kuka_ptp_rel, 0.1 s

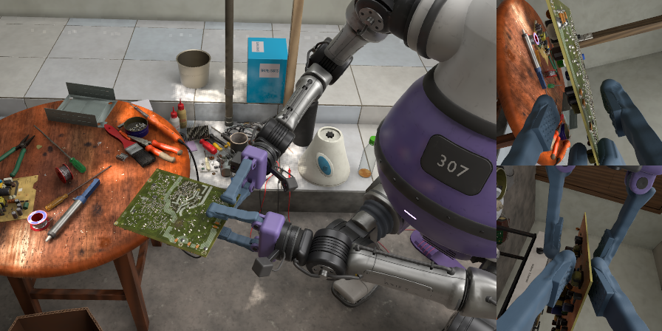R joints -27 33 -3 121 2 1 115, 445 -279 164, 95 32 0, 0 0 100, 9. L joints 39 -5 -72 67 44 3 82, 495 -261 163, 43 -90 0, 2 1 100, 40. Torso joints 10. Camera 867 162 835, -53 -50 -69, -71 71 3

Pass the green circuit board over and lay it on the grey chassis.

R: GRIP(0.2)
L: GRIP(0.0)
